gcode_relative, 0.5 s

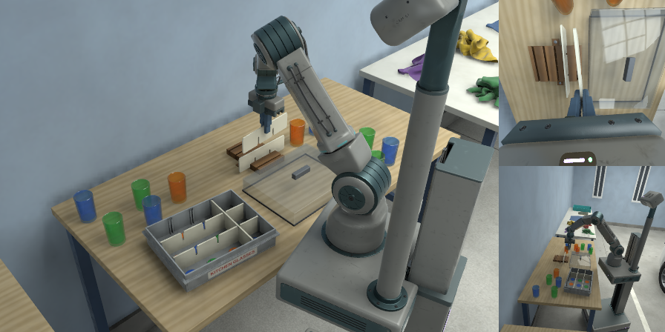R 472 -279 174, 1 0 -100, -98 22 -1, 3. Base. Camera -216 977 1076, 41 -69 -59, -86 -51 -1

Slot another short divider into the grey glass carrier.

G91 G1 X-13.2 Y139.8 Z0.5 A0.0 B0.0 C30.8 S0.2
